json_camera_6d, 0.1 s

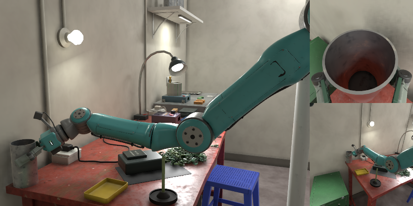R -438 179 907, -82 50 -27, -39 -15 91, 74. Camera 413, 0 -99 -16
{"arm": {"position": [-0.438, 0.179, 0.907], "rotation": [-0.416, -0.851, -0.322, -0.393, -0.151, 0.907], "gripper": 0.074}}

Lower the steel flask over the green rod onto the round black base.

{"arm": {"position": [-0.438, 0.168, 0.905], "rotation": [-0.414, -0.851, -0.322, -0.393, -0.152, 0.907], "gripper": 0.060}}
